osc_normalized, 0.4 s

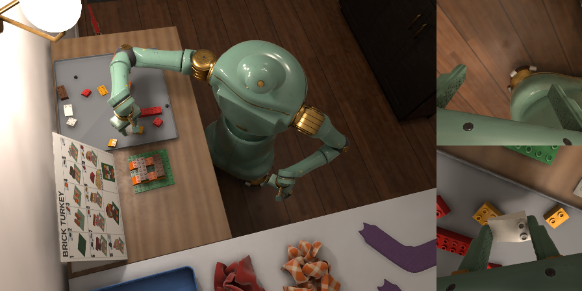R 518 -367 875, -1 0 -100, 98 -20 -1, 47. L 286 292 495, 1 0 -100, -1 -100 0, 110. Base. Camera 962 141 2122, -41 -12 -90, -48 87 11

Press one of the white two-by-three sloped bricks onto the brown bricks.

[0.185, 0.404, 0.026, -0.004, -0.007, 0.810, 0.33, 0.000, 0.000, 0.000, 0.000, 0.000, 0.000, -1.00, 0.000, 0.000, 0.000]
